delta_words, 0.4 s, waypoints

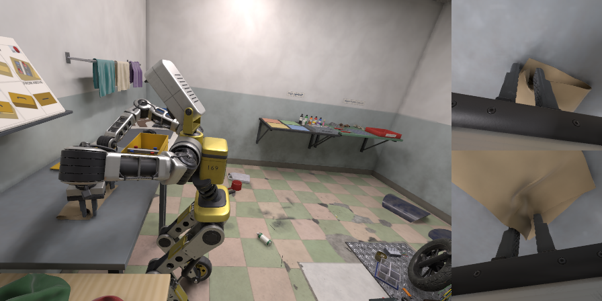R -475 561 850, 0 100 0, -86 0 51, 22. L -446 561 649, 0 100 0, -94 0 -34, 22. Base. Camera 1400, 5 35 94, 99 -13 0

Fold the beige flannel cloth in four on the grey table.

R left 1 up 15 away 1 cw 1 L up 15 near 1 tipaway 0 B500500500
